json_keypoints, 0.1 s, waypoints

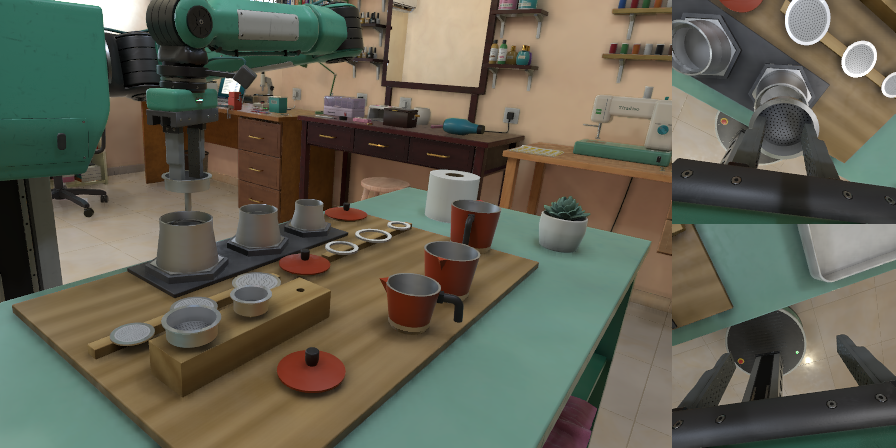R 380 -197 267, 1 0 -100, 0 -100 0, 110. L 434 169 177, 0 0 -100, 53 -85 0, 39. Base. Camera 1099 -144 337, -69 65 -31, 67 74 6
{"right": {"points": [379.2, -197.3, 386.6, 379.9, -132.5, 266.5, 379.9, -262.5, 266.7]}, "left": {"points": [433.1, 168.6, 297.3, 449.1, 143.7, 177.3, 418.2, 193.6, 177.2]}, "base": [0.0, 0.0, 0.000]}

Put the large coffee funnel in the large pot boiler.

{"right": {"points": [380.7, -197.7, 386.3, 380.7, -132.7, 266.3, 380.5, -262.7, 266.3]}, "left": {"points": [428.3, 166.8, 285.5, 444.8, 139.9, 165.6, 412.0, 193.1, 165.5]}}
